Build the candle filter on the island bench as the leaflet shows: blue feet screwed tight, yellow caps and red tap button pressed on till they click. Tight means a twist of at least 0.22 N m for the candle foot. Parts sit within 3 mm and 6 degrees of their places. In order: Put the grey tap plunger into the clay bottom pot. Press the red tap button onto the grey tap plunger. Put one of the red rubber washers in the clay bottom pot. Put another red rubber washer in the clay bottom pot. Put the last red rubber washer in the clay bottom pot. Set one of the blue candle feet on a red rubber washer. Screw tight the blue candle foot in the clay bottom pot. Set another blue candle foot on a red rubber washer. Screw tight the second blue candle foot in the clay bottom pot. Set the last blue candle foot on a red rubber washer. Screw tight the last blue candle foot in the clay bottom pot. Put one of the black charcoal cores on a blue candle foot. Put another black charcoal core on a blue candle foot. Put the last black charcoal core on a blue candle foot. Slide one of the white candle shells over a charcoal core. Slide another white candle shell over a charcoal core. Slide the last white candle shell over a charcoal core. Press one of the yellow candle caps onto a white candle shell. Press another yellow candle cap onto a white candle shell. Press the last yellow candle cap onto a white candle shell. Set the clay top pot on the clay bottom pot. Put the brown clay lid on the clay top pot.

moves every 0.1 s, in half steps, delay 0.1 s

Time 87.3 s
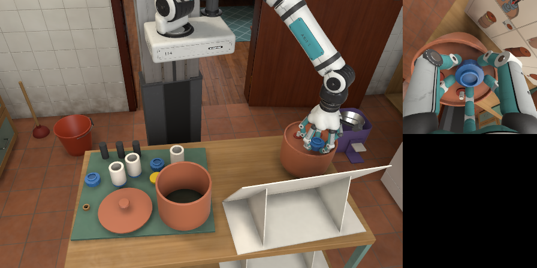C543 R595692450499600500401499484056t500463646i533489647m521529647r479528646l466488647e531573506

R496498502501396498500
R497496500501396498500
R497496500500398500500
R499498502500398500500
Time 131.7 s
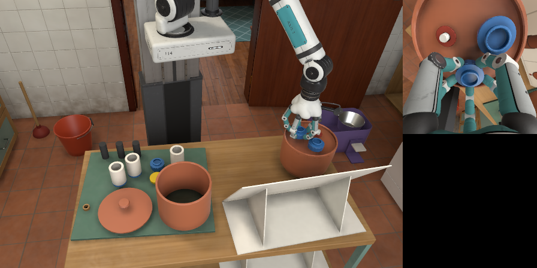C543 R584692465500600500400500498046t500470647i529491646m518526646r481525647l470490646e526560512

R496496502500578500500
R496496502499536502500t500510496i489505495m493491496r507489495l513502495
hold
hold
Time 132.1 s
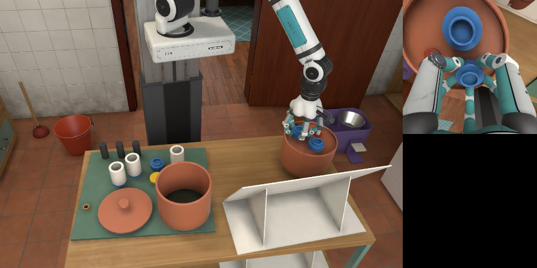C543 R584692465500600500409500542046t500470647i529491646m518526646r481525647l470490646e526560513

Rr507490495l512502495
R496496502500504500500t500505498i495502498m497496498r504495498l506501498
R496496502500508500500t500499500i500500501m500500501r501500500l500501500
R496496502498508499500i501500500m500501500r500501500l499500500
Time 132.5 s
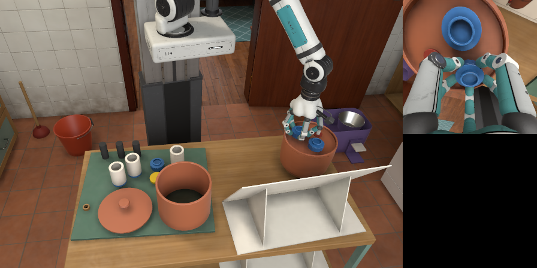C543 R584692465499600500410499544047t500469647i529490647m518526646r481525647l470489647e526560513

R496496502498508499500m500501500r499501500
R496498502500506500500t500500499i501500499m500501499
R497498500500498500500t500499500m501501500r499501500l499499500
R497498500500460500500t500496500i504499500m503503500r498503500l496498500
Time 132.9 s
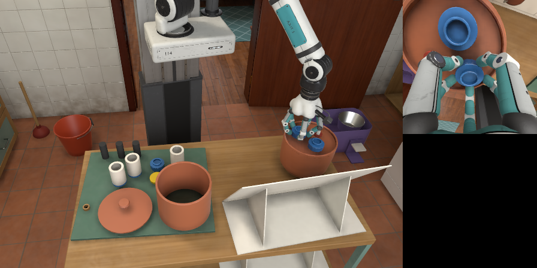C543 R584692465500600500412500547050t500467647i531490647m519527646r480526647l468489647e526560513

R498496503500420500500t500496500m502502500
R498496503500400500500m501501500l498499500
R499498502500396500500t500499500
R497498500500396500500l501501500
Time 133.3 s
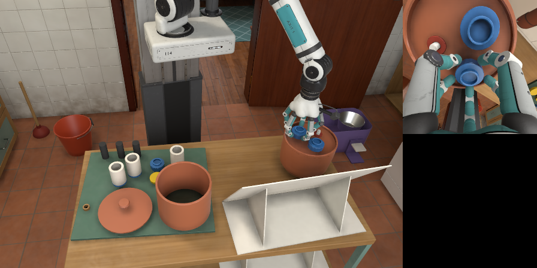C543 R584692465500600500402500482057t500463647i534489647m521529646r478529647l465488647e526560513

R497498500500396500500
R497498500500396500500
R498498503500396500500
R498496503500396500500
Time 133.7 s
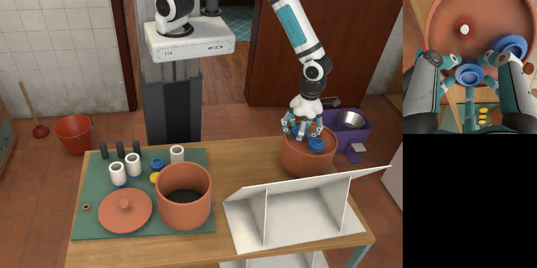C543 R584692465500600499442500418057t500463647i534489647m521529646r478529647l465489647e526560513

R497496500500396500500m501501501
R497498500500396500500
R496498502502398501500
R498498503500398500500m501500500
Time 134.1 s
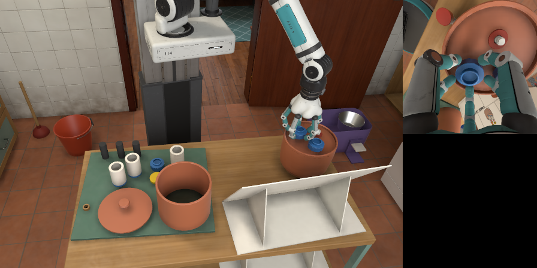C543 R584692465500600500516500401057t500463647i534489647m521530647r478529647l466489647e526560513

R499498502500396500500
R499498502500396500500
R497498500500396500500
R497496500500396500500
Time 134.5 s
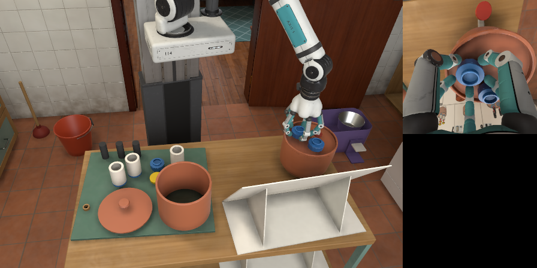C543 R584692465500600500574500433057t500463647i534489647m522530647r478529647l466489647e526560513

R496496502500396500500
R498498503500396500500
R499498502500396500500
R497498500500396500500
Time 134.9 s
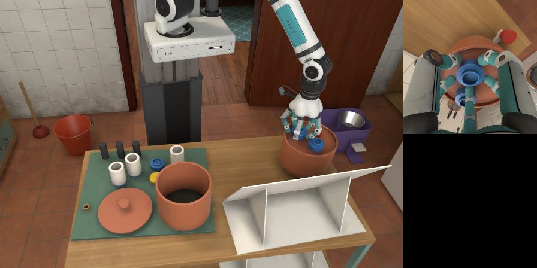C543 R584692465500600500599500513057t500463647i534489647m522530647r478529647l466489647e526560513

R497498500500396500500
R496498502500396500500
R498496503498396499500
R499496502498400499500
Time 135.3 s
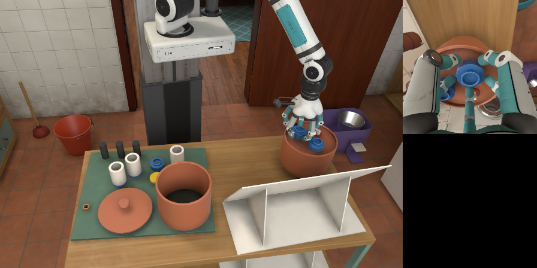C543 R584692465500600500561500579057t500463647i534489647m522530647r478529647l466489647e525560513

R499496502500432500500
R496498502500472500500
hold
R497498500500500500500
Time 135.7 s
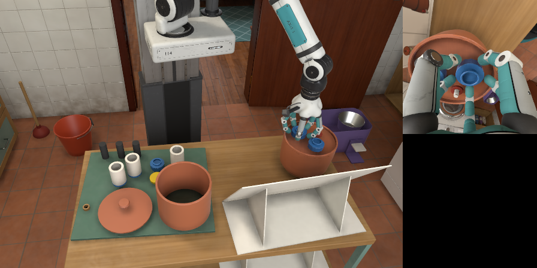C543 R584692465500600500534500594057t500463647i534489647m522530647r478529647l466489647e525560513

hold
Rt500502500i499500500m499499500r502499500l502501500
R498498503500496500500t500505500i495501500m497496500r504496500l505502500
R498498503500492500500t500506500i495502500r504495500l505502500
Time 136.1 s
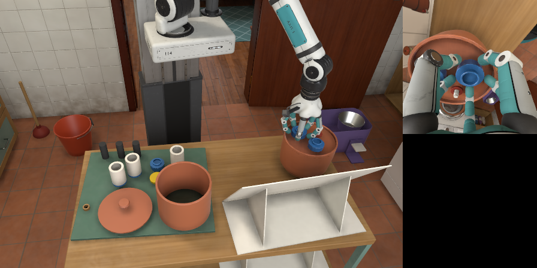C543 R584692465500600500533500594054t500465647i533489647m521528647r480528647l467489647e526560513

R497498500500490500500t500506500i495502500m497496500r503495500l506502500
R497498500500492500500t500501500i495502500m496495500r501499500l501500500
R496498502500494500500t500503498i496501498m497496498r504495497l504501498
R496498502498498499500t500506497i492502496m495492496r507491495l509503496
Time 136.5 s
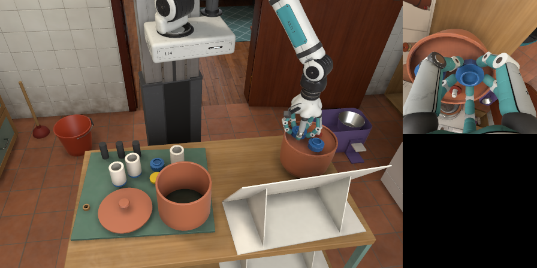C543 R584692465500600500528500596049t500468647i530491647m519526648r480526648l469490647e526560513

R497498500498532499500t500510496i488503495m493490494r510488494l514505494
R497496500500574500500i488503495
R497496500500598500500m492490495
R497496500500604500500
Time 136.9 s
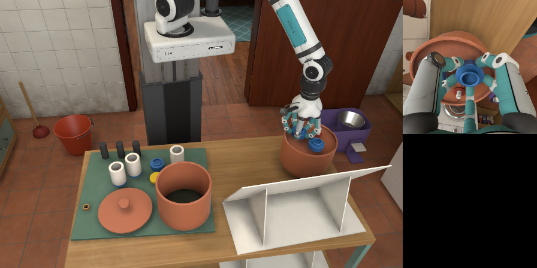C543 R584692465500600500559500581047t500469646i529490646m519525646r482526647l471491647e526560513

R498496503500604500500i488504495r508488495
R497496500500604500500m491491495
R497496500500604500500
R497496500498604499500
